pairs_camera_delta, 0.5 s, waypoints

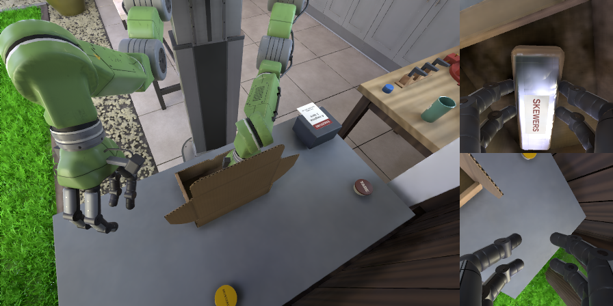R -216 108 388, -2 84 54, -20 53 -83, 34, tips 18 -25 147, 18 25 147, -18 25 147, -18 -25 147. L 6 90 685, -20 54 82, 13 84 -53, 50, tips 18 33 146, 18 -33 146, -18 -33 146, -18 33 146. Base. Camera 1449, 2 -53 -85

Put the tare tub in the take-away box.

R: position x=+0 y=+1 z=+0 rotation rx=-0.6 ry=-0.2 rz=-0.4 grip=+1 thumb thumb_x=+0 thumb_y=+0 thumb_z=+0 index index_x=+0 index_y=+0 index_z=+0 middle middle_x=+0 middle_y=+0 middle_z=+0 ring ring_x=+0 ring_y=-1 ring_z=-1 | L: position x=+1 y=-4 z=-7 rotation rx=+0.2 ry=+0.1 rz=-0.3 grip=+6 thumb thumb_x=+0 thumb_y=+2 thumb_z=+0 index index_x=+0 index_y=-3 index_z=+0 middle middle_x=+0 middle_y=-4 middle_z=+0 ring ring_x=+0 ring_y=+4 ring_z=+0 | base forward=+0 left=+0 turn_left=+0.0
